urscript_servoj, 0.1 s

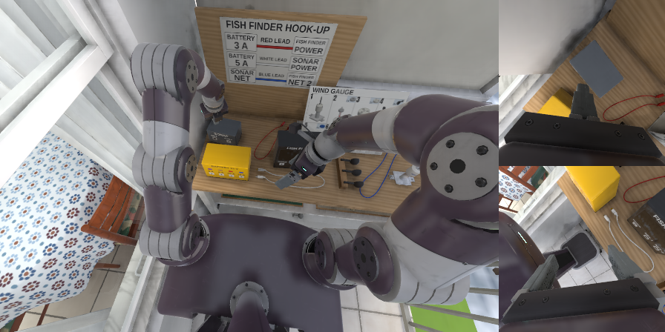R joints -5 -6 13 135 37 42 94, 288 -78 284, -1 41 -91, 88 -42 -20, 94. L joints -1 40 -4 104 -22 26 -128, 548 221 204, 27 16 -95, 54 -84 1, 0. Torso joints 748. Base. Camera 8 8 807, 49 6 -87, 12 -99 0
servoj([-0.0872, -0.1035, 0.2324, 2.3608, 0.6484, 0.7386, 1.6389]) # right
rq_move(0) # right
servoj([-0.0109, 0.7013, -0.0717, 1.8071, -0.3892, 0.4560, -2.2348]) # left
rq_move(255) # left
set_torso([0.748])
set_base([0.000, 0.000, 0.0000])

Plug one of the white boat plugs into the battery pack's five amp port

servoj([-0.0861, -0.1021, 0.2327, 2.3596, 0.6484, 0.7392, 1.6378]) # right
servoj([-0.0163, 0.7251, -0.0557, 1.8012, -0.4198, 0.4265, -2.1965]) # left
